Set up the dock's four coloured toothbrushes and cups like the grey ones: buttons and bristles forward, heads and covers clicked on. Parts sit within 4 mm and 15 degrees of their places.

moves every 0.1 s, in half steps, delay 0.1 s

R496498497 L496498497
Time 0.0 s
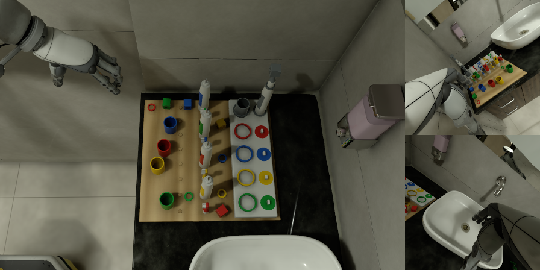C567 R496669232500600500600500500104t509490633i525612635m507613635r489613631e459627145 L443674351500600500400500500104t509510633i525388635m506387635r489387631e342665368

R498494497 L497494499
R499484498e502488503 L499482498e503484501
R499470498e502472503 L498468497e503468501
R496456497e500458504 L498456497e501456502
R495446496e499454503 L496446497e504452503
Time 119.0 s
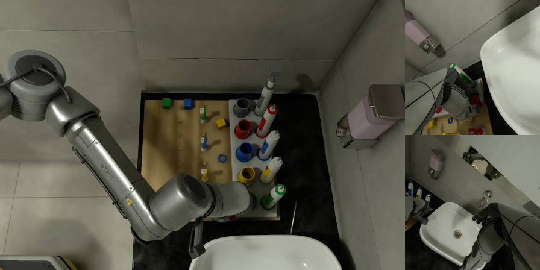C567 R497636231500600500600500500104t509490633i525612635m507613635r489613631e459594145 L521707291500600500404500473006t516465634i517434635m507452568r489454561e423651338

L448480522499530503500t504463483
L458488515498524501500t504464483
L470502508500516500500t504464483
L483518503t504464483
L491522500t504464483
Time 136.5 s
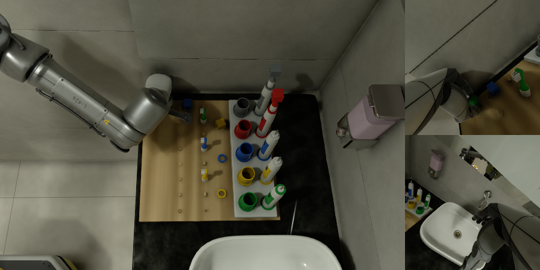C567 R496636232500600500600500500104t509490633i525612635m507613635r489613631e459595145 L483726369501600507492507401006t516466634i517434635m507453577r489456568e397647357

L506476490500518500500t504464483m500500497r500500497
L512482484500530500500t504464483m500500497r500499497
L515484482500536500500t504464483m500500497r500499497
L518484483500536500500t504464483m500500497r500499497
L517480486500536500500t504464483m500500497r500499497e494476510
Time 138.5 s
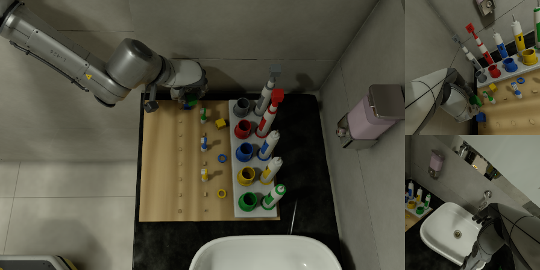C567 R496636232500600500600500500104t509490633i525612635m507613635r489613631e459595145 L500706362507600503406508467006t516465634i517433635m507452568r489454561e390624366

L520488487497534499500t503464484e528478493
L519494485499530498500t503464483e532480491
L515498485502524499500t503464483e529488491
L513500486500516500500t503464483e525500491
L508510489500508500500t503464483e520510491
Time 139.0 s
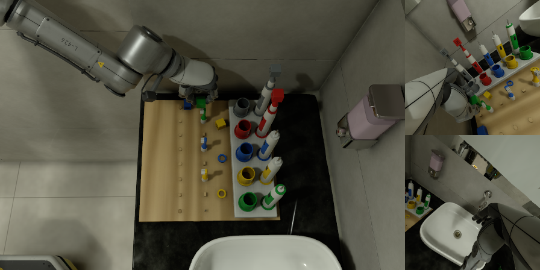C567 R496636232500600500600500500104t509490633i525612635m507613635r489613631e459594145 L506704359508600500400508495006t516465634i517434635m507452568r489454561e396619365

L502518492t503464483
L499514494t503464483
Lt503464483
Lt503464483
Lt503464483
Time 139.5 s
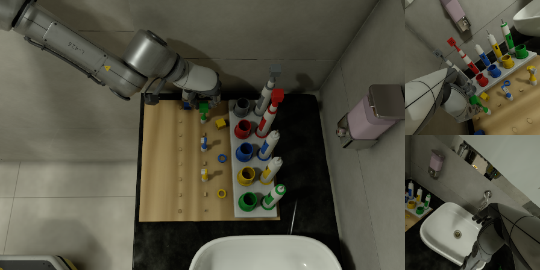C567 R496636232500600500600500500104t509490633i525612635m507613635r489613631e459594145 L507707358508600500400508498006t516465634i517434635m507452568r489454561e398621364

Lt503464483
Lt503464483
L497498499t503464483
L497502499t503464483
L497506499500502500500t503464483
L497510499t503464483
L499512498500500500500t503464483
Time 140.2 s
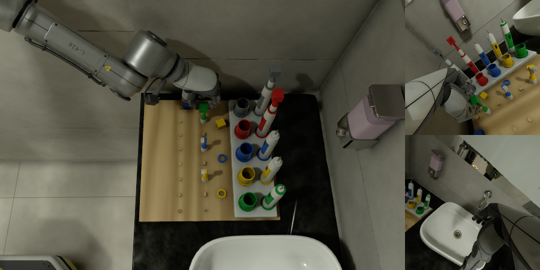C567 R496636232500600500600500500104t509490633i525612635m507613635r489613631e459594145 L507708358508600500400508499006t516465634i517434635m507452568r489454561e398621364

L496510497t503464483
Lt503464483
Lt503464483
L498496497t503464483
Lt503464483
Lt503464483
L496502497t503464483
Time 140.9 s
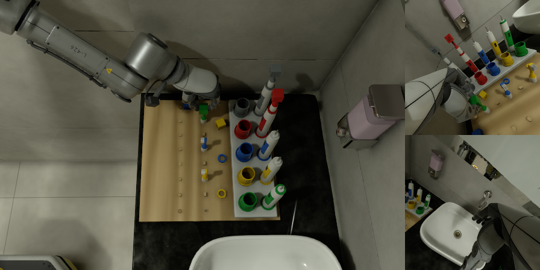C567 R496636232500600500600500500104t509490633i525612635m507613635r489613631e459594145 L507710358507600500400507499006t516465634i517434635m507452568r489454561e398623364

L496510497t502464483
L496516497t502464483
L498516497t502464483
L496514497t502464483
L496516497t502464484i507536482
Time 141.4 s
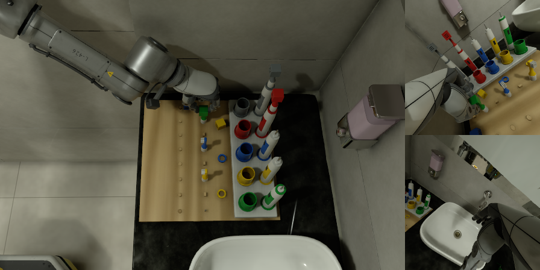C567 R496636232500600500600500500104t509490633i525612635m507613635r489613631e459594145 L507713358508600500400508499006t516465633i517433635m507452568r489454561e399625363

L496522497t502465484
L496526497t502465484
L497526499t504465484
L497526499t504465484
Lt504465484
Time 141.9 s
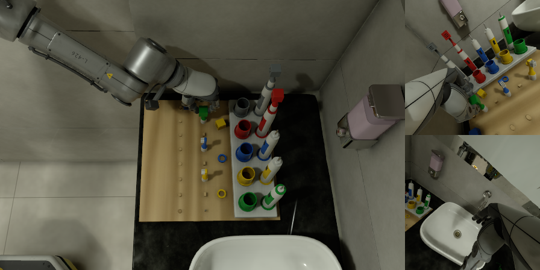C567 R496636231500600500600500500104t509490633i525612635m507613635r489613631e459595145 L507713358508600500400508499006t516465633i517433635m507452568r489454561e399626363

Lt504465484
Lt504465484
Lt504465484
Lt504465484
L495520498t504465484
L496508500t504465484
L497498499t504465484
L496490497t504465484
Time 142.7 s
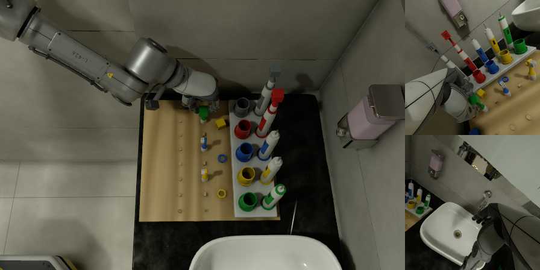C567 R496636231500600500600500500104t509490633i525612635m507613635r489613631e459595145 L507713358508600500400508499006t516465633i517433635m507452568r489454561e399626363

L495482496t504465484
L495472496t504464484
L496468497t504464484
L496470497t504464484
L498476497t504464483
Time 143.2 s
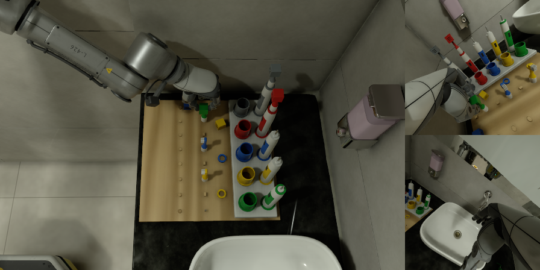C567 R496636232500600500600500500104t509490633i525612635m507613635r489613631e459594145 L507709358507600500400507499006t516465634i517433635m507452568r489454561e398622364

L498482497t504464483
L499488498t504464483
Lt504464483
L496496497t505464483
Lt505464483
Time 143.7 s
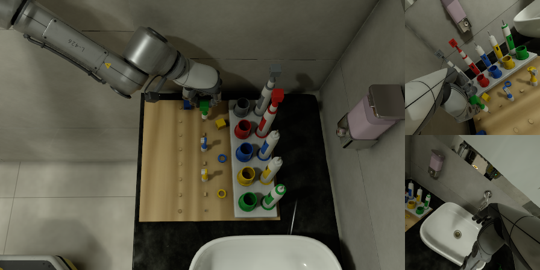C567 R496636232500600500600500500104t509490633i525612635m507613635r489613631e459594145 L507706358507600500400507499006t516465634i517433635m507452568r489454561e398620364

Lt505464483
Lt505464483
Lt505464483
L503492489t505464483
L513480474t505464483
L526464456t505464483
L537450440t505464483
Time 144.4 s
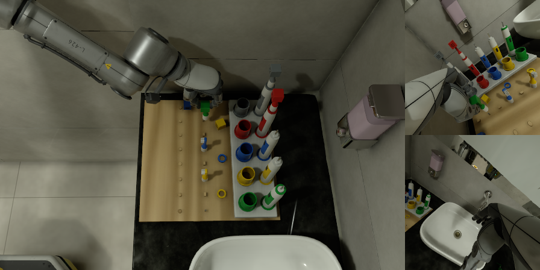C567 R496636232500600500600500500104t509490633i525612635m507613635r489613631e459594145 L509704356507600500400507499006t516465634i517433635m507452568r489454561e398619364

L547442428t505464483
L552436421t505464483
L554436420501500502500t505464483e561488470
L553434418t505464483
L553434418t505464483
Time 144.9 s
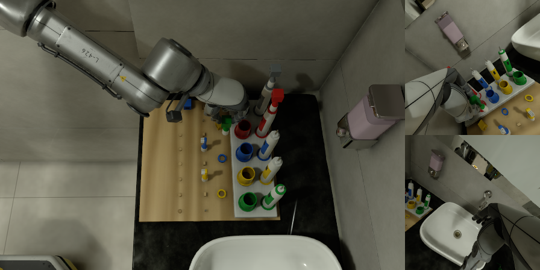C567 R496636232500600500600500500104t509490633i525612635m507613635r489613631e459595145 L521690339507600500400507499006t516465634i517433635m507452568r489454561e408617360

L553436418t505464483
L555436419t505464483
L554436417t505464483
L553442418t505464483
L551448419t505464483e568488441
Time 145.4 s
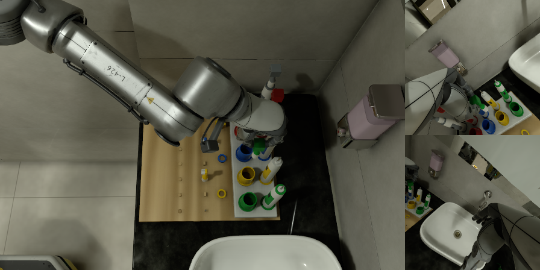C567 R496636232500600500600500500104t509490633i525612635m507613635r489613631e459594145 L536674318506600500400506498006t516465634i517433635m507452568r489454561e424615350

L545456429t505464483
L534468442502500499500t505464483
L519488460t505464483
L508506477t505464483
L502516492t505464483
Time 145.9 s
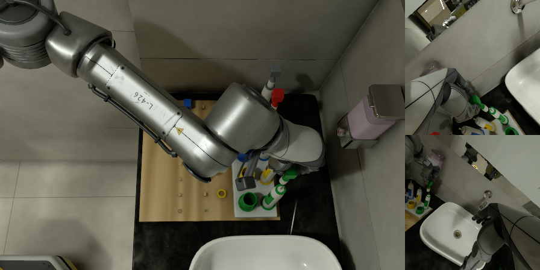C567 R497636231500600500600500500104t509490633i525612635m507613635r489613631e459594145 L546666302506600500400506499006t516465634i517433635m507452568r489454561e436612339

Lt505464483
Lt505464483
Lt505464483
Lt505464483
Lt505464483
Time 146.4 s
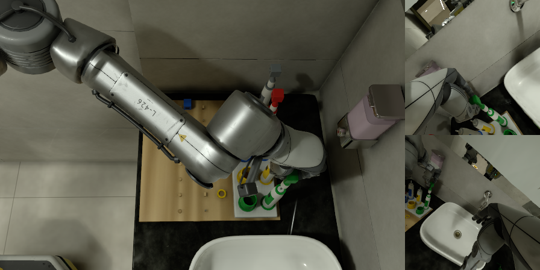C567 R496636232500600500600500500104t509490633i525612635m507613635r489613631e459594145 L547668301506600501400506499006t516465634i517433635m507452568r489454561e436614338

Lt505464483
L496500497t505464483
L496504497498500501500t505464483i507535482
L496506497t505464483
L496508497t505464483
L496508497t505464483
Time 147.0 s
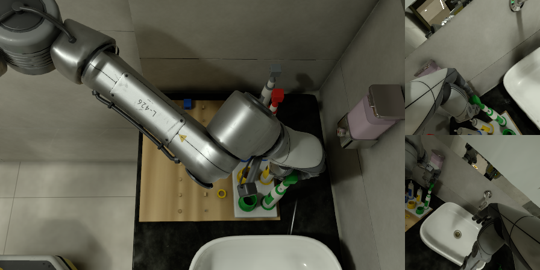C567 R496636232500600500600500500104t509490633i525612635m507613635r489613631e459594145 L547669301506600500400506499006t516465634i517433635m507452568r489454561e436614338

L496508497t505464483
L497506499t505464483
Lt505464483
Lt504464483
Lt504464483
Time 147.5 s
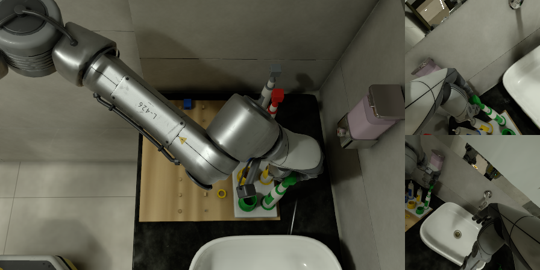C567 R496636232500600500600500500104t509490633i525612635m507613635r489613631e459594145 L547671301506600500400506499006t516465634i517433635m507452568r489454561e436616338

Lt504464483
L498502497t504464483
L498510497t504464483
L496516497t504464483
L496522497t504464483
L497522499t504464483
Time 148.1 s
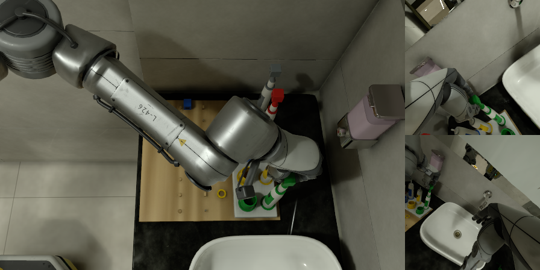C567 R496636231500600500600500500104t509490633i525612635m507613635r489613631e459594145 L547673301506600500400506499006t516465633i517433635m507452568r489454561e436617338

L497522499t504464483
L496526497501500502500t504464483
L496532497t504464483
L497534499t504465483
L499526498t504465483i507536482
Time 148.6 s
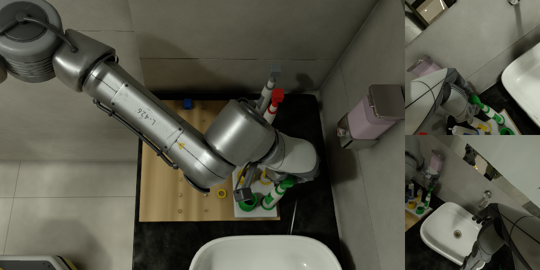C567 R496636231500600500600500500104t509490633i525612635m507613635r489613631e459594145 L547675301507600500400507499006t516465633i517433635m507452568r489454561e437619337

L496520497t504465484
L496512497t504465484
L497506499t504465484
L497500499t504465484
L496498497t504465484
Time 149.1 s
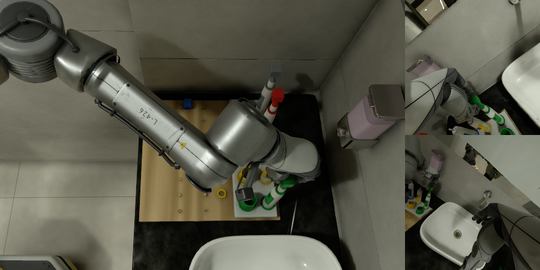C567 R496636232500600500600500500104t509490633i525612635m507613635r489613631e459595145 L547675301506600500400506498006t516465633i517433635m507452568r489454561e437618337

Lt504464484
Lt504464484
Lt504464484
Lt504464483
Lt502481493i503519493
Lt500499500i500501500
Lt500501500i500499500
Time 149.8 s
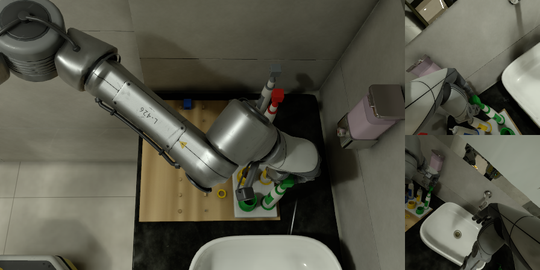C567 R496636232500600500600500500104t509490633i525612635m507613635r489613631e459594145 L547675301506600500400506498007t516466633i517434635m507452568r489454561e437618337

hold
Lt500500499i500500499
Lt500501500i500500499
Lt499505500i500496500m500500501
Lt499506500i500494500m500501506r500502505
Lt499505501i499494501r500503507
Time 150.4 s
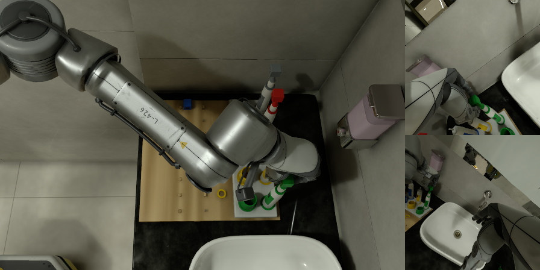C567 R496636232500600500600500500104t509490633i525612635m507613635r489613631e459594145 L547675301506600500400506499012t515469633i517430635m507452568r489454561e437618337

Lt500502501i500498501m499500506r500503507
L496488497m499500506r500501506
L496474497t500499500i500501500m500500506e504486495
L497462499m500501504e509476495
R496498497 L497460499m500500502
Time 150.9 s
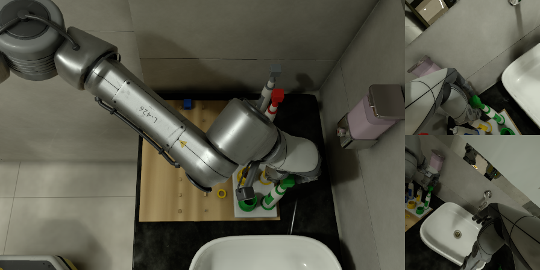C567 R497636232500600500600500500104t509490633i525612635m507613635r489613631e459594145 L547673301506600500400506499018t515473634i517425636m507453578r489457570e436617338

L496472497r500500501
L498482497
Lm500500501
hold
hold
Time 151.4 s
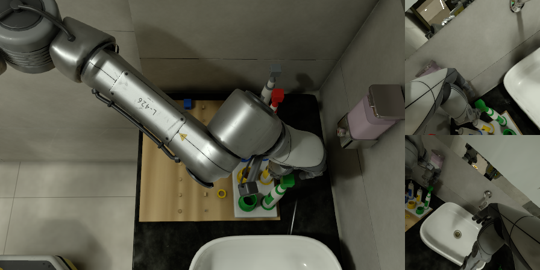C567 R496636232500600500600500500104t509490633i525612635m507613635r489613631e459595145 L547668301506600500400506499017t515473634i517425636m507453580r489457571e436613338

Lt500501500i500499500
Lt499509502i499489502
Lt496522502i499476502
Lt495531500i500469499
Lt496528497i501474496
hold
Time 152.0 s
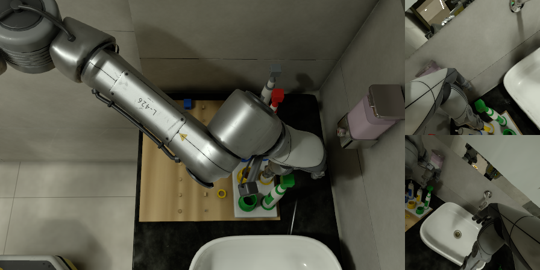C567 R496636232500600500600500500104t509490633i525612635m507613635r489613631e459595145 L547668301506600500400506499057t510498636i516397637m507453580r489457571e437613338

hold
hold
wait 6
L496496497t500498501i499502501
L487496498500494500500t501494501i500509502
L477498499500488500500t502491501i500513502
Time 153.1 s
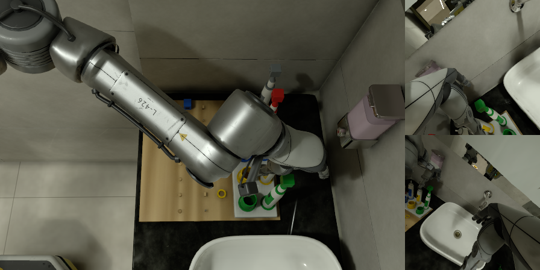C567 R496636232500600500600500500104t509490633i525612635m507613635r489613631e459595145 L547668301506600500400506498072t509509633i516388634m507453580r489457571e436613338

L464498502500482500500t502490500i500513500
L455496505500478500500t501493500i500510499
L448496506501476502500i500509496
L447500504499476503500t501498499i500509493
L452512504499476503500t501495499i500510490
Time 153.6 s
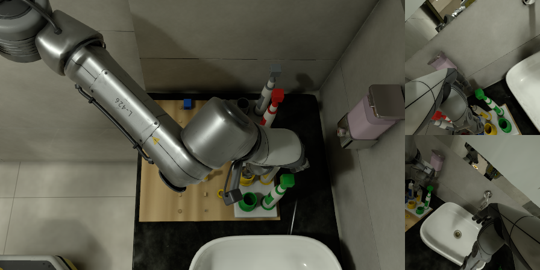C567 R496636232500600500600500500104t509490633i525612635m507613635r489613631e459595145 L537668303505600501402505480051t511498634i517409633m507453580r489457571e432614343

L458524503499474503500t502491496i500509492
L465536503501474502500t502490493i500510495
L471540502501474502500t503490490i501510498
L476546502499474503500t503490492i501506500e509526488
L479548503499474503500t502490495i500504500e511522487
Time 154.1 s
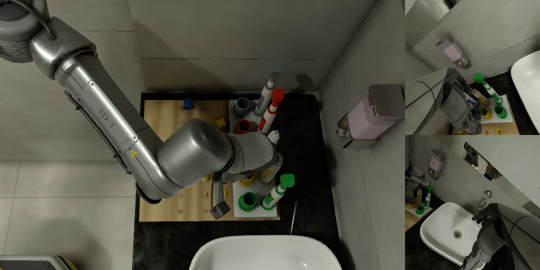C567 R496636232500600500600500500104t509490633i525612635m507613635r489613631e459595145 L528676304504600501409504459029t514484625i517425623m507453580r489457571e429618345

L482550501501474502500t502491498i500501500e512526484
L484550500501474502500e513534482
L487548501501474502500t500501501i500501499
L489550501499474503500t499498499i501507498m500500499r500499499
L489552501498474501500t500499500i500500501m500499500r500499500
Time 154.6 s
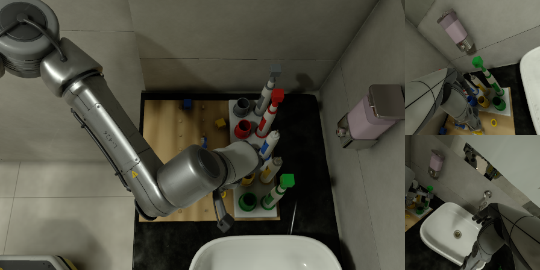C567 R496636232500600500600500500104t509490633i525612635m507613635r489613631e459595145 L524689305502600501421502438019t515476623i518427623m507453580r489457571e431624342

L491550500500474500500t500496499i500501500
L491550500500474500500i499497501m500500501r500500501
L491550500500474500500
L491552500501474502500
L491550500501474502500i500499500e515532466
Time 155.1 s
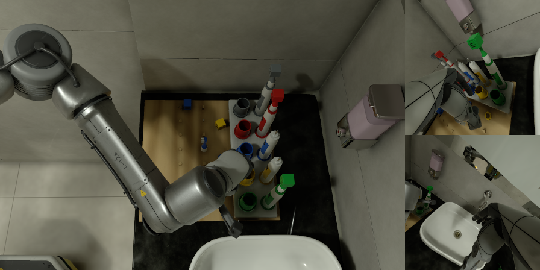C567 R496636232500600500600500500104t509490633i525612635m507613635r489613631e459595145 L522703306501600501438501422016t516472622i517427624m507453581r489456572e433634337

L493548499500474500500e514528467
L491550500500474500500
L491550500500474500500
L492546502500476500500
L494536501500480500500
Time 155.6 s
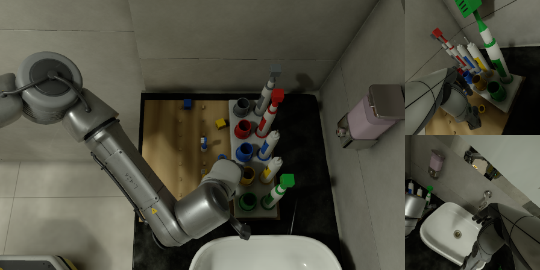C567 R496636232500600500600500500104t509490633i525612635m507613635r489613631e459594145 L521717306500600500458500409016t516472622i518427624m507453581r489456572e435642330

L493530499500484500500
L495524498500490500500
L495520498500494500500
L496510500
hold
